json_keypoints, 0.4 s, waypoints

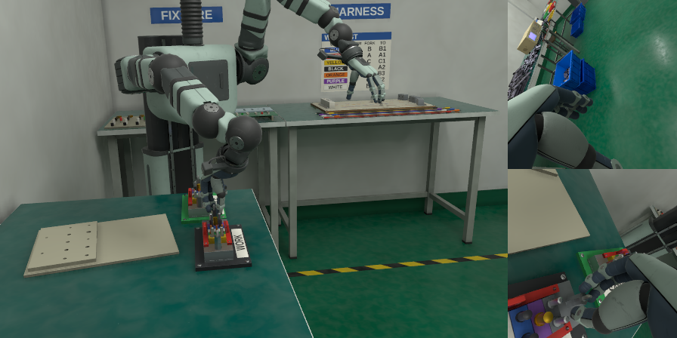R 530 -287 61, 0 0 -100, -100 8 0, 15, tips 12 26 105, 20 54 105, 5 52 105, -9 34 55. L 482 290 235, 0 0 -100, -100 0 0, 81, tips 13 10 103, 18 -89 104, 3 -89 105, -11 -90 102. Base. Camera 1299 -836 416, -73 63 -27, 66 75 -3
{"right": {"points": [529.7, -286.8, 181.3, 546.8, -288.8, 61.3, 512.4, -285.9, 61.3], "thumb": [12.3, 25.8, 104.7], "index": [20.1, 53.6, 105.5], "middle": [5.4, 52.2, 104.7], "ring": [-8.6, 33.9, 54.6]}, "left": {"points": [481.7, 289.6, 355.1, 431.2, 289.6, 235.2, 531.8, 289.6, 235.0], "thumb": [12.6, 10.3, 103.3], "index": [17.7, -89.0, 104.3], "middle": [3.4, -89.5, 105.3], "ring": [-10.5, -90.1, 102.1]}, "base": [0.0, 0.0, 0.000]}

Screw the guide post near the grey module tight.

{"right": {"points": [529.9, -287.0, 180.1, 539.6, -287.9, 60.0, 519.6, -288.3, 60.1], "thumb": [12.3, 31.8, 104.8], "index": [20.3, 47.3, 105.7], "middle": [5.4, 48.2, 105.7], "ring": [-8.7, 33.8, 54.7]}, "left": {"points": [481.1, 289.2, 355.9, 430.7, 289.2, 235.9, 531.3, 289.2, 235.8]}, "base": [0.1, -0.2, 0.000]}
